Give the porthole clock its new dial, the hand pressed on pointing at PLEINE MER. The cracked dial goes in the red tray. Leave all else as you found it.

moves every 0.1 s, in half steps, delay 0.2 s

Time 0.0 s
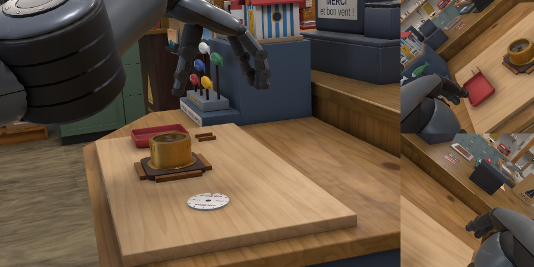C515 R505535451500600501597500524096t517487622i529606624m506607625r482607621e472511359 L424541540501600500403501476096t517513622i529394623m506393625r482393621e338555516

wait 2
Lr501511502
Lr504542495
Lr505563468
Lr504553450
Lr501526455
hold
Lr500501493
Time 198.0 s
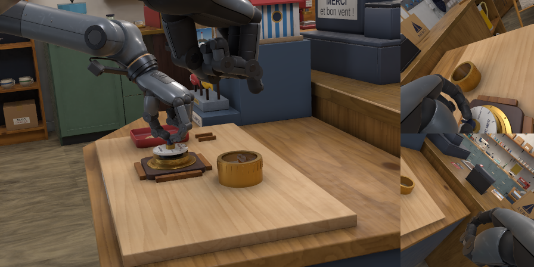C515 R503527381507600505581491558000t535577595i530610620m506540565r487538560e443514291 L483569499504600498412504548000t517466608i525444609m506457564r487459558e375501524

Lt500503500i500497500
Lt500506500i501492500m500500503r500500503
L498500499t500510500i501488499m500500506r500500505
L498496499t500508501m500500506r500501506
L500492500t500505500m500500505r500500505
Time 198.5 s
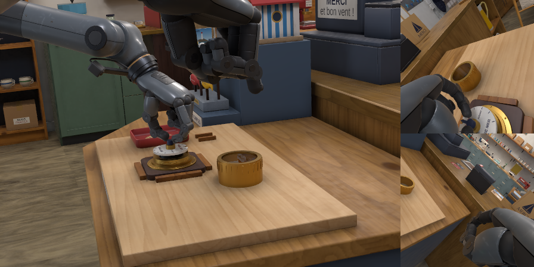C515 R503527381507600505581491558000t535577595i530610620m506540565r487538560e443514291 L483570499504600498412504548006t517470608i525439609m506457568r487460559e375501524

L500486500t500501500i500498500r500499504
L500486500m500500502
hold
Lr500500501
hold
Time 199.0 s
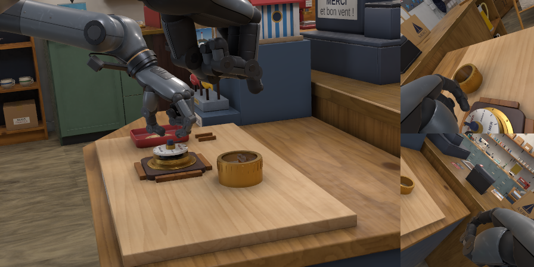C515 R503527381507600505581491558000t535577595i530610620m506540565r487538560e443514291 L483567499504600498412504548016t517476608i526431609m506457574r487460566e375501524

hold
L500494500t500506500i500494501
L500486500t500511503i501489504
L500478500t500516510i501484511
L504472498t500514514i501485514
L522470483502498501500
L545476466i500497504
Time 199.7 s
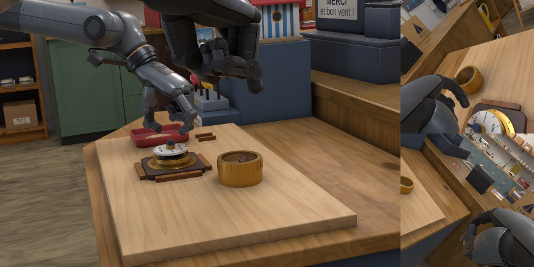C515 R503527381507600505581491558000t535577595i530610620m506540565r487538560e443514291 L483564499504600498412504548031t517486612i527420614m506457574r487460567e374501524

L565486452501498503500t500502502
L572496447501496503500t500501500
L573500445t500501500e584488479
L573500445502498501500
L573498445503496502500
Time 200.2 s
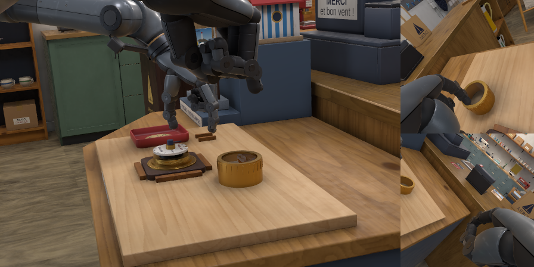C515 R503527381507600505581491558000t535577595i530610620m506540565r487538560e443514291 L496559490502600499411502546046t517496623i527411624m506457574r487460567e388499522

L569500450
L541508468500498500500
L513516489
L499512502
hold
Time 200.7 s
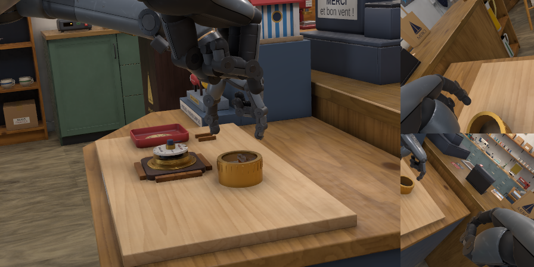C515 R503527381507600505581491558000t535577595i530610620m506540565r487538560e443514291 L514560476499600500410500544046t517496623i527411624m506457575r487460567e408498515

hold
hold
hold
Lt500502501i500497501m500500505
Lt500507501i501492501m500495522
